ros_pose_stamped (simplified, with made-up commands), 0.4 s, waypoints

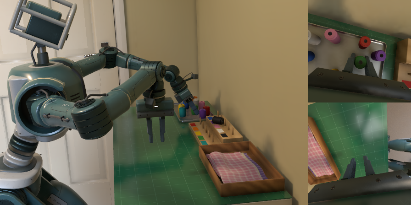R 380 -260 133, 0 0 -100, -100 1 0, 24. L 621 352 29, 50 0 -87, 1 -100 0, 28. Base. Camera 262 -1543 582, 9 96 -25, 99 -11 -6
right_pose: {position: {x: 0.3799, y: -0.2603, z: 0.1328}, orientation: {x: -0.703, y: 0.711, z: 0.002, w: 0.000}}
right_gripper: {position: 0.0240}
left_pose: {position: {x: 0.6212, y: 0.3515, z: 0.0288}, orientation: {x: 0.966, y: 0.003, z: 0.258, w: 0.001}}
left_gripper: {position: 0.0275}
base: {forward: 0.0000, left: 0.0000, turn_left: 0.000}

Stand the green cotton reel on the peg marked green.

right_pose: {position: {x: 0.3800, y: -0.2601, z: 0.1328}, orientation: {x: -0.703, y: 0.711, z: 0.002, w: 0.000}}
left_pose: {position: {x: 0.6207, y: 0.3490, z: 0.0700}, orientation: {x: 0.966, y: 0.003, z: 0.257, w: 0.001}}
left_gripper: {position: 0.0001}
